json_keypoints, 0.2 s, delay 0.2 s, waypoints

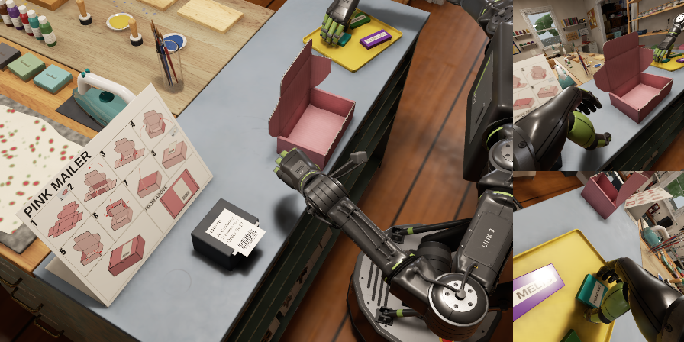R 477 -462 883, 11 -5 -99, 31 95 -2, 69, tips 15 4 124, 21 89 126, 4 89 125, -13 89 122, -28 91 108. L 448 198 994, -3 -49 -87, -83 50 -26, 52, tips 15 -14 124, 21 -80 126, 4 -81 126, -12 -81 122, -28 -83 109. Base. Camera 341 941 1955, 18 -59 -79, -96 -28 -1
{"right": {"points": [463.3, -456.0, 1001.9, 463.0, -504.8, 883.5, 490.4, -419.7, 882.1], "thumb": [15.4, 4.5, 124.2], "index": [20.8, 89.2, 125.6], "middle": [4.0, 88.6, 125.4], "ring": [-12.7, 89.1, 121.7], "little": [-27.6, 91.4, 108.4]}, "left": {"points": [451.2, 256.1, 1098.9, 418.6, 215.9, 984.9, 477.8, 179.8, 1003.3], "thumb": [15.0, -13.6, 124.5], "index": [21.4, -80.3, 125.6], "middle": [4.0, -80.5, 125.6], "ring": [-12.3, -81.2, 121.9], "little": [-27.5, -83.0, 108.9]}, "base": [0.0, 0.0, 0.000]}

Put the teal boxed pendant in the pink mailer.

{"right": {"points": [462.4, -455.4, 998.7, 463.8, -501.0, 880.4, 488.9, -422.8, 879.0], "thumb": [15.4, 11.5, 124.3], "index": [20.7, 84.2, 125.6], "middle": [4.0, 82.6, 125.4], "ring": [-12.6, 83.1, 121.7], "little": [-27.6, 85.4, 109.4]}, "left": {"points": [450.8, 255.7, 1099.0, 418.0, 215.9, 984.7, 477.8, 179.3, 1003.3], "thumb": [15.2, -13.6, 124.5], "index": [21.3, -80.4, 125.6], "middle": [4.0, -80.3, 125.6], "ring": [-12.3, -81.6, 121.9], "little": [-27.6, -83.9, 108.9]}, "base": [0.0, 0.0, 0.001]}
